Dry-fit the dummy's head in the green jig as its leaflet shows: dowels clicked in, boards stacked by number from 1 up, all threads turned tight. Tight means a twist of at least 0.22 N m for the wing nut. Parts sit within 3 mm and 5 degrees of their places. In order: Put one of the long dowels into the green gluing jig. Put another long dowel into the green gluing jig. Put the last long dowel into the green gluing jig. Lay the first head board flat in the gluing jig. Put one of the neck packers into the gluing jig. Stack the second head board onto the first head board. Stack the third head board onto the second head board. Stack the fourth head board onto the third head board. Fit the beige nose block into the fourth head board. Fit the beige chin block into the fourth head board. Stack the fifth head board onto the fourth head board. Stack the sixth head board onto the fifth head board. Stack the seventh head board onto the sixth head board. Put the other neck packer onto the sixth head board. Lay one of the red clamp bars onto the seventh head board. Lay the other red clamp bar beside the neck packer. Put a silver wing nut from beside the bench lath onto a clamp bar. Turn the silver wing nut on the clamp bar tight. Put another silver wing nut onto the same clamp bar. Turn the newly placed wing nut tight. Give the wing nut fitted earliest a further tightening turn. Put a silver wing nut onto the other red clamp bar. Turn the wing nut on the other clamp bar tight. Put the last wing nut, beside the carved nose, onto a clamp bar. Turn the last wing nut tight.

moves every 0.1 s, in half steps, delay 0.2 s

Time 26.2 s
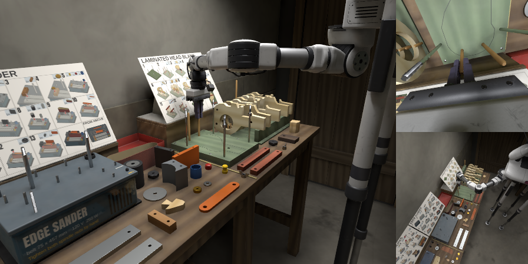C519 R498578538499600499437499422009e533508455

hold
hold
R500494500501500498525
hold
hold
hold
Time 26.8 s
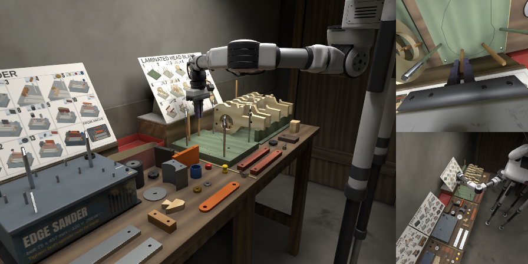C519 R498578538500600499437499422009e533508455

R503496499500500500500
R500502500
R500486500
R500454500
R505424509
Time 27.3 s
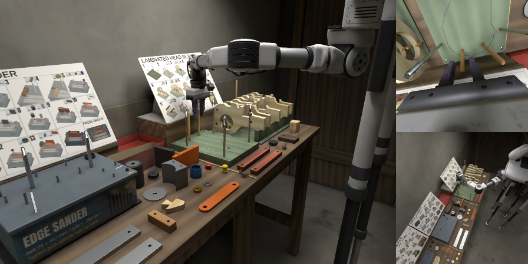C519 R498577538500600500437500422034e533508455

R512408526
R522406543
R529406555
R535416562
R538430570
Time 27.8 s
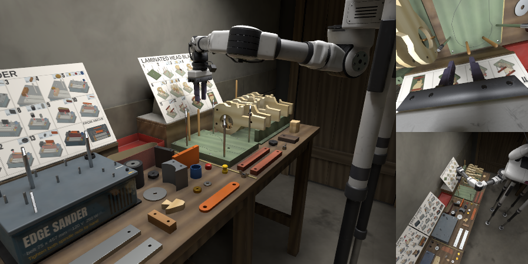C519 R501557544500600500437500422034e533499458

R542450581
R547470590
R552484597
R555494600e505488590
R554498602
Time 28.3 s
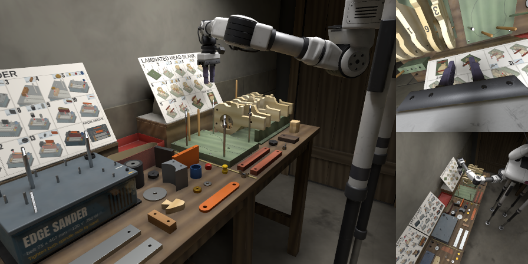C519 R512543564500600500437500422034e533491474

R554498602
R554500602
R556500603
R554500602
R554498602
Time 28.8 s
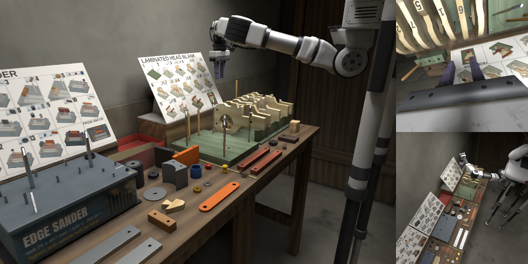C519 R526542590500600500437500422034e535490498

R554498602
R556498603
R556502603
R554506602
R553512599
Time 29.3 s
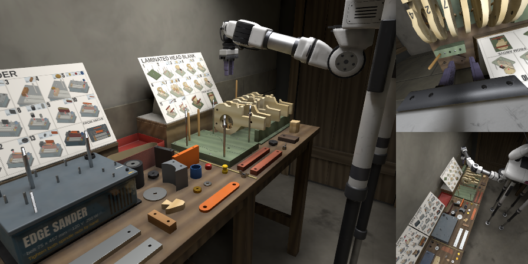C519 R540541616501600499437500422034e545492524

R549518593
R539526573
R521536541
R504534515
R498520504
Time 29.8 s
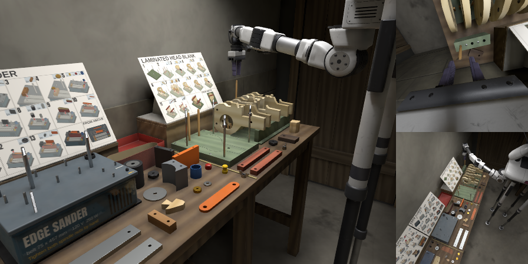C519 R553546638501600499437500422034e566497548

hold
hold
hold
hold
hold
hold
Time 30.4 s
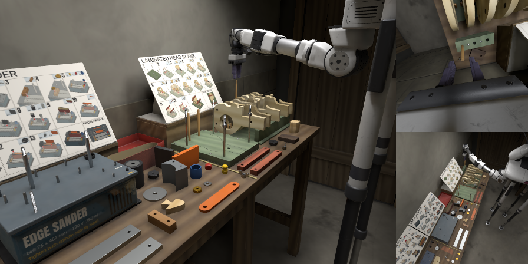C519 R553549639500600500437500422034e567500550

R501516498
R500532496
R499544497
R498544499
R500542500
R500534500
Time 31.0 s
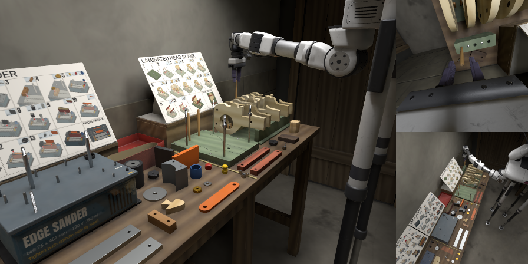C519 R553555638500600500437500422034e565502549

R500520500
hold
hold
R500500500500500500466
hold
hold
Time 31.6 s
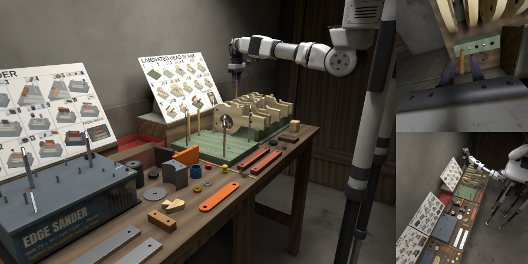C519 R553561638500600500437500422034e564505549

hold
hold
hold
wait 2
R500468496
R499438488
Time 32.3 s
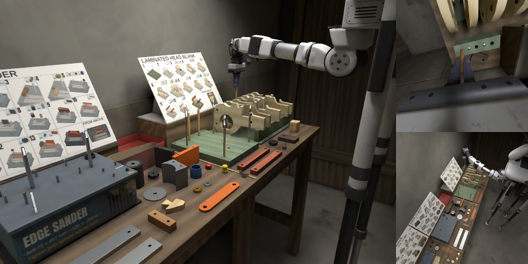C519 R553561638500600500437500422009e564505549

R493420462
R486426430
R481436408
R482448397
R481462390
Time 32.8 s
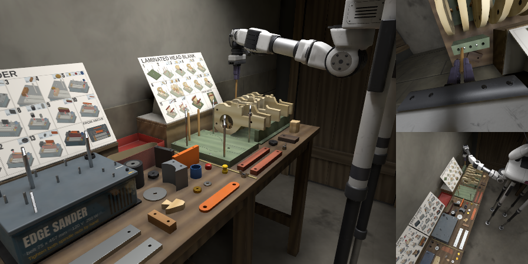C519 R551548631500600501437500422009e558497541

R480470385
R479478383e452468385
R479480383
R479480383
R479480383
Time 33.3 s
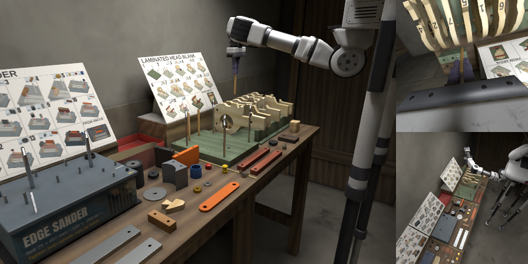C519 R546538604500600501437500422009e541488513

R479480383
R479480383
R479482383
R479484384
R480492385
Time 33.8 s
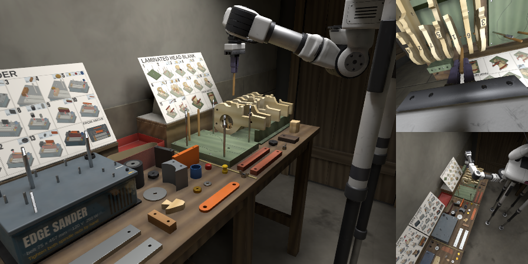C519 R541533574499600500437500422009e536483484

R481504388
R481524392
R481540399
R482556401
R484564402500500500500e529536403
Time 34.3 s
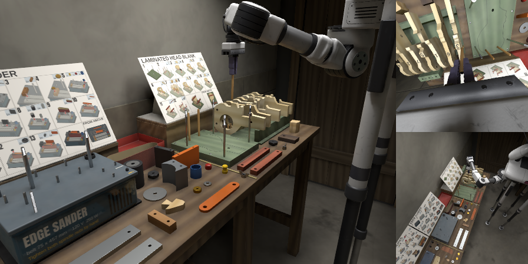C519 R536533545500600500437500422009e538485455

R484566402
R483566404
R483566404
R484568407
R485564414
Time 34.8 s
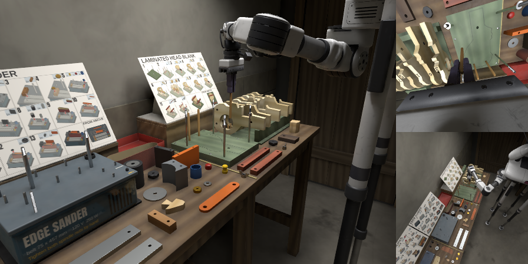C519 R531549521500600500437500422009e545495431

R488562426500500500500
R492558455
R498550481
R499530497
R500512500
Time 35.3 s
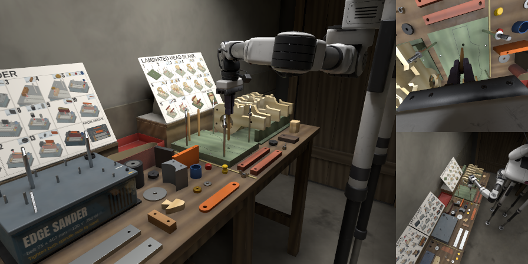C519 R528565501500600500437500422009e556505415

hold
hold
hold
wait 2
R500510500498500499500
R501518498497500497500
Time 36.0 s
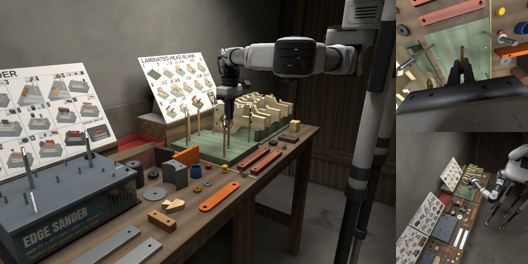C519 R528569500500600500437500422009e556507414

R501522498
R499520497
hold
hold
hold
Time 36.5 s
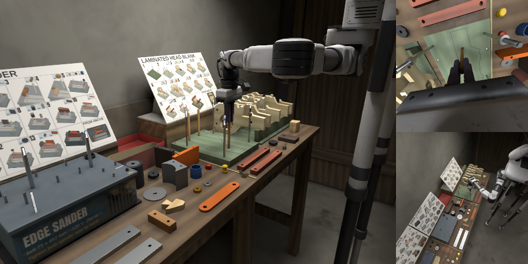C519 R528572500501600499437500422009e555507415

R500506500
R500498500
R500490500
R501482498
hold
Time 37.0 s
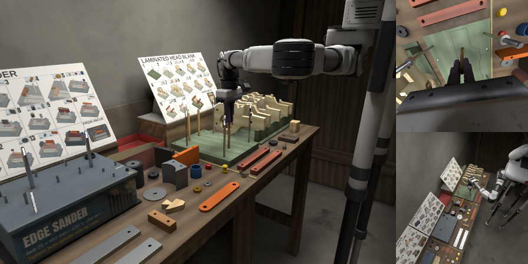C519 R528572500501600499437500422009e555508415

R500494500
hold
hold
hold
hold
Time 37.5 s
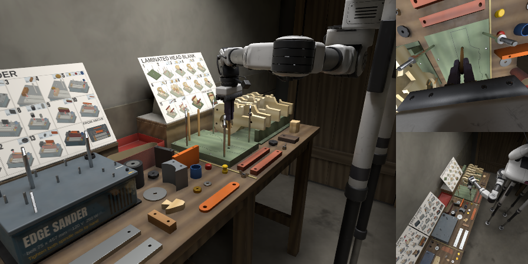C519 R528569500501600499437500422009e556506415

hold
R501510498501500503500
R501518498
R501520498501500503500
R500518500
R500512500
hold
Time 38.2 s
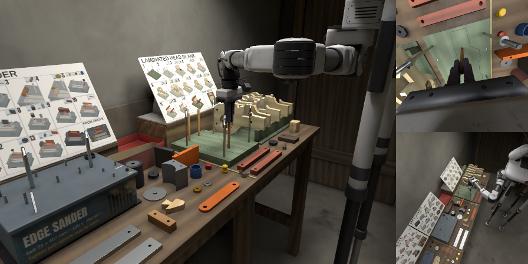C519 R528572500500600499437499422009e556507414

hold
hold
R500508500
R500516500
R500520500
R500522500
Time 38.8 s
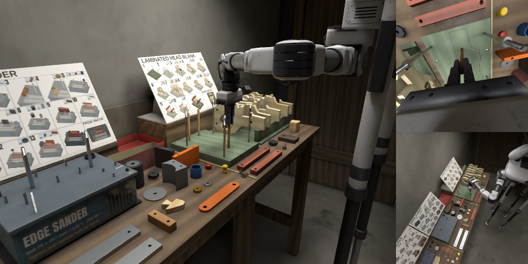C519 R528574500500600499437499422009e556508414

R500522500
R500526500
hold
R500514500500500500500
hold
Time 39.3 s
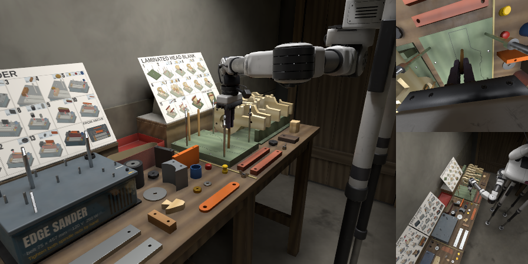C519 R528578500499600500437499422009e556510414

hold
R501504498
R501496498
hold
R500496500
hold
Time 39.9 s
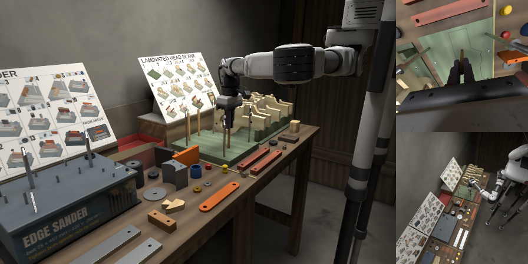C519 R528578500499600500437499422009e556510414

hold
R501496498500500500525
hold
hold
R500496500
hold
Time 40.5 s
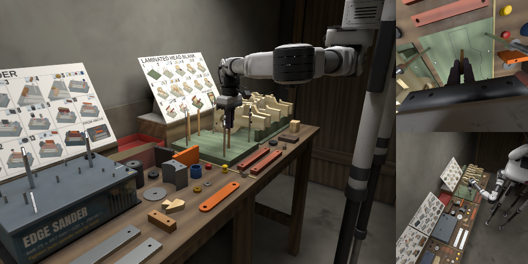C519 R528578500499600500437500422009e556510414

hold
hold
hold
R500484500
R500454500
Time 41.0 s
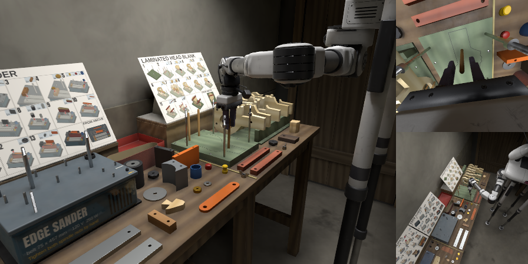C519 R528577500499600500437499422034e556510414

R505424509500486500500
R512408526503466503500
R521412541505444504497
R527426552506428505500
R530452558509418504500
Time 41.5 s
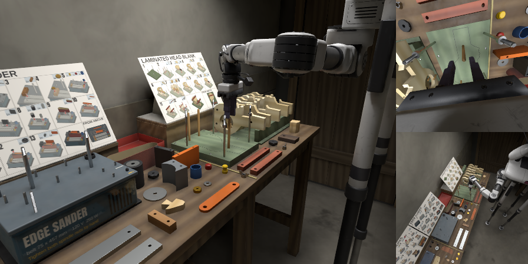C519 R529564502498600500446499416034e556503415

R533480562510416502500
R535498562513414501500
R535504562513412501497
R535504562514412502496
R535504562514414502500
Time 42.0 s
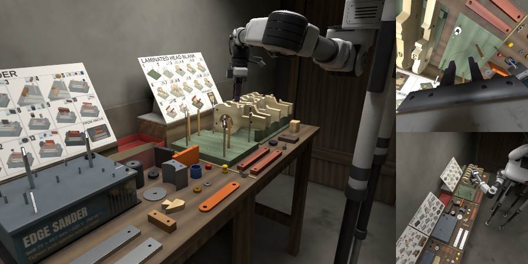C519 R537554516493600505512505401031e551492424

R536506561515414500500
R534506560518414499500
R533504562519414498500e469504558
R535504562519414498500e462520564
R534506564521414497500e467512571
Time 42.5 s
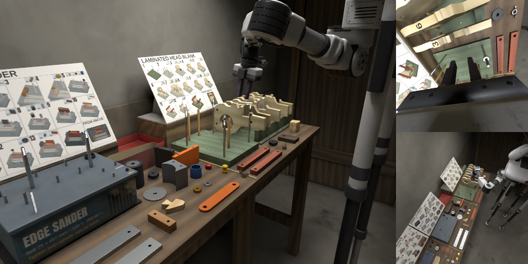C519 R546555532486599509576517437027e545485437

R532506563521414497500e475494572
R530506564522414495500
R529508566525414494500
R526508567527416495500
R527508565525416494500
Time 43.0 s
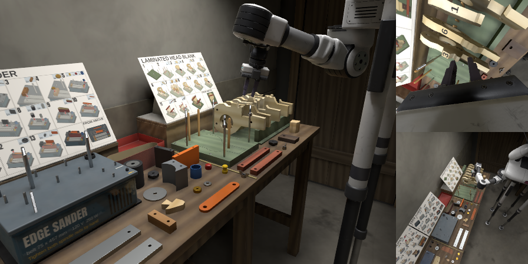C519 R554556548480597514598519510027e537486455

R526508563525418494500
R524510562525422494500
R519520549520438496500
R512532527511464496500
R505532509
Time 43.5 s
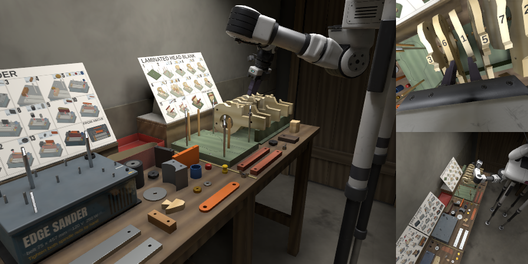C519 R561559565473595518566505575027e535485476

R500518500502498501500
hold
hold
hold
hold
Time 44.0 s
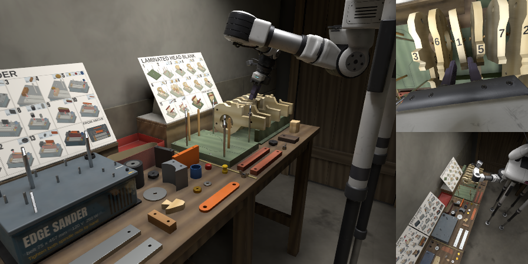C519 R562564568471594518554500584027e534488482

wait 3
R500500504 B499501500
R498500508 B497502500
R498500510 B495503500
R497500512 B494503500
R495500515 B493504500
R493500519 B492505500
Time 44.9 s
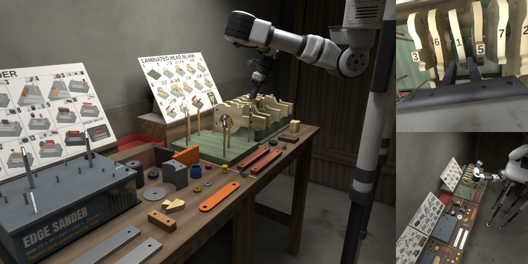C519 R562564569471594518554500584027e534488482

R493500521 B491506500
R494498523 B489507500
R494500528 B488507500
R491500529 B487508500
R490500531 B487508500
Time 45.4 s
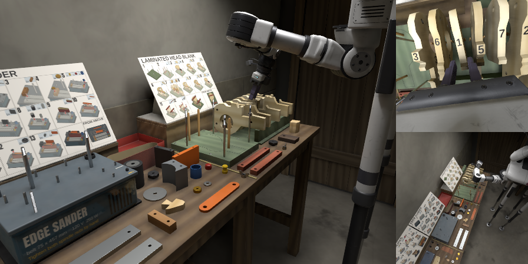C519 R562564569471594518554500584027e536489481

R489500533 B486509500
R489500533 B485509500
R491500533 B485509500
R491500533 B485509500
R490500535 B485509500
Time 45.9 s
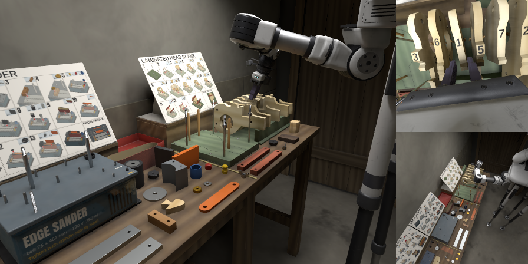C519 R562564569471594518554500584027e539490479

R489500533 B485509500
R489500533 B485509500
R490500531 B486509500
R490500531 B486508500
R491500529 B487508500
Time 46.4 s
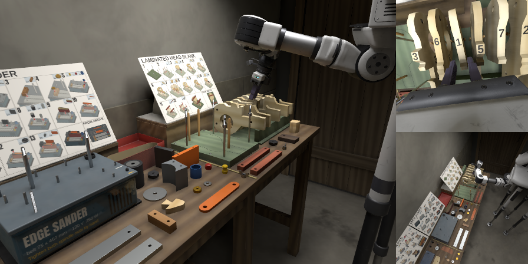C519 R562564569471594518554500584027e542491477

R492500527 B488507500
R495500526 B489507500
R492500523 B490506500
R494502522 B491506500
R494500517 B492505500
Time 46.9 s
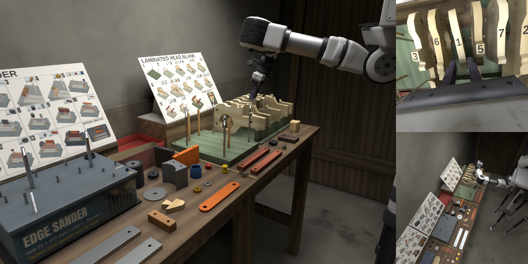C519 R562564569471594518554500584027e546493476

R496500514 B493504500
R497500512 B495503500
R498500508 B497502500
B498501500
R499500502
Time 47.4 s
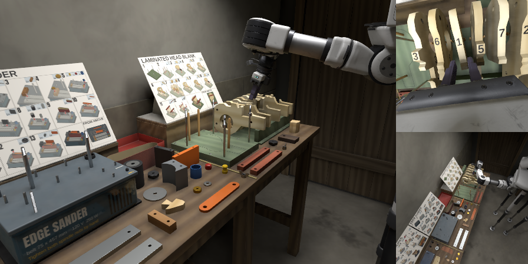C519 R562564568471594518554500584027e548494474

hold
hold
hold
hold
R499524502
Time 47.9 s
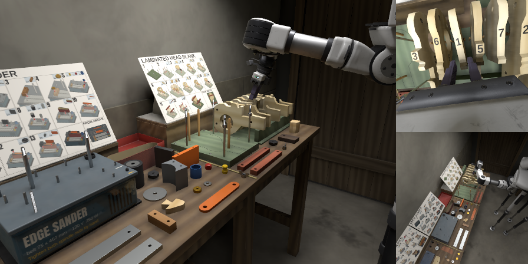C519 R563564569471594519554500584027e548494474

R499548502502498501500
R499560502
R500552500
R500532500
hold
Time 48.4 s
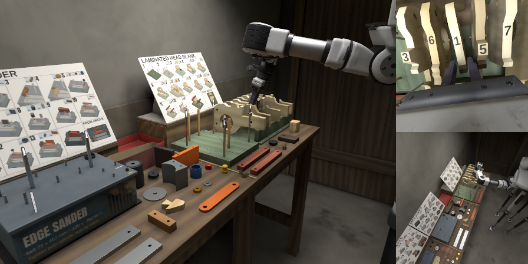C519 R562571569471594519553500585027e548497475

hold
R502500501500500500473
hold
R500500500
hold
hold
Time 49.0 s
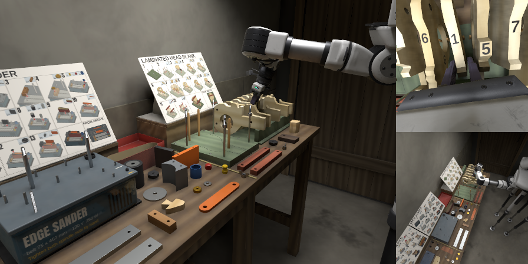C519 R562576569470594519553500585023e547500476

hold
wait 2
R500468500
R501436498
R500406491504500500500
R500396480510500498500
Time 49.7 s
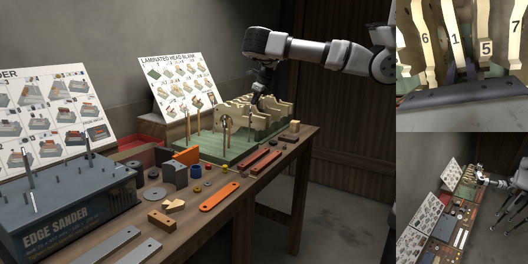C519 R562574569471594519553500585018e547499476

R498394466516500494500
R497398454519500491500
R493408448525500489500
R488420446528500487500
R471444443533500482500
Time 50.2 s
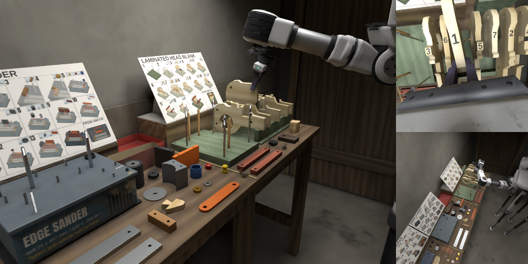C519 R562549563474593528553489584018e546488462

R454468441538500480500
R438492438544502476500
R428504436548502473500
R422512435548502472500
R422512435547502471500
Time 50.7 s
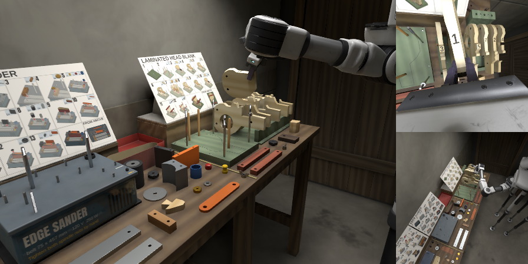C519 R554537548489583555549457575018e543497427

R422514435545504470500
R421512433546506468500
R421512433546508468500e563652469
R422512431544508467500e557636496
R425520432541510468500
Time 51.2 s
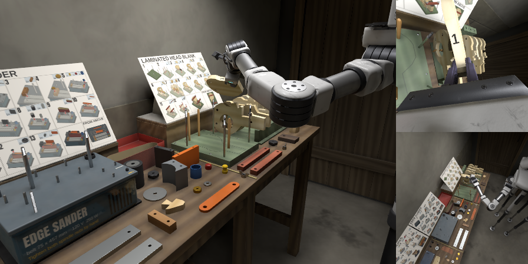C519 R534540531510554584534419548018e554535400

R428528432538510469500
R435542435538510471500
R444552439532510473500
R462560454525510479500
R477560469515506487500
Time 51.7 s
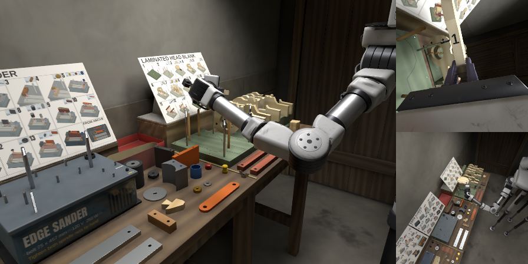C519 R515546513527516595511401513018e566563402

R491556487507504494500
R497548497
R499530502
hold
hold
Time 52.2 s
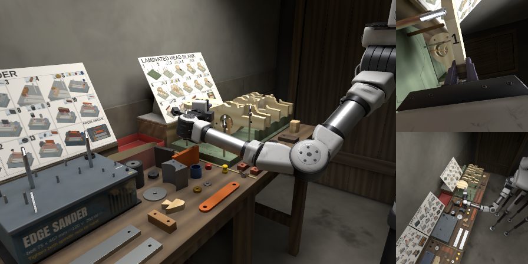C519 R509560506533500594500400500018e569571408

R502500501
hold
hold
hold
R499508497503498499500
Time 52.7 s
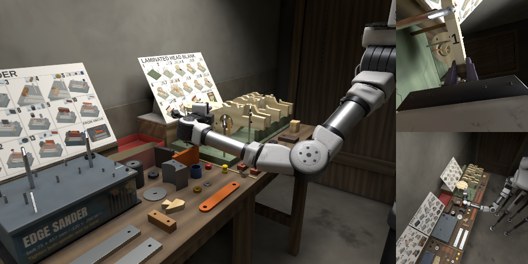C519 R509562506533501594501400500018e569571408

R500520496
R500528496503498499500
R499528497
R500528500
R500526500
R500516500
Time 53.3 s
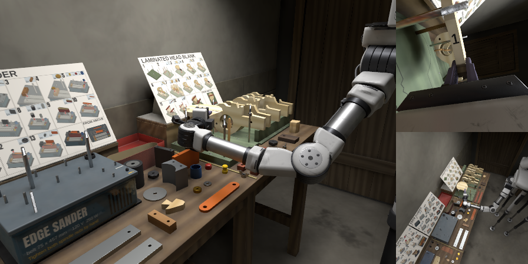C519 R509567505532499595500400499018e571573409

R500506500
hold
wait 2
R500498500500500500510
R500498500500500500506
hold
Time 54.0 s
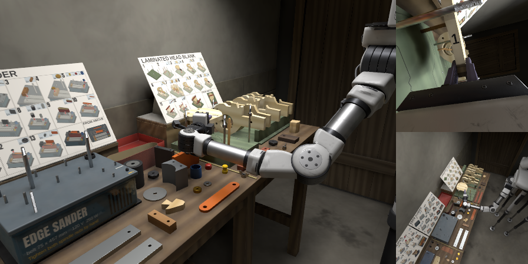C519 R509571505532499595500400499018e572574410

R500500500
hold
hold
R500500500495500502511
R499504497485500504500
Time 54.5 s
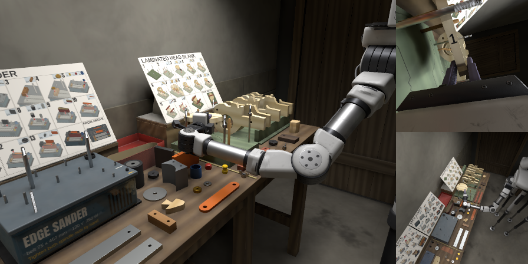C519 R509570505532500595500400500024e572574410

R498504495474500508522
R498506495472500509500
R499506497472500509518
R499506497472500509500
R499504497471500511509
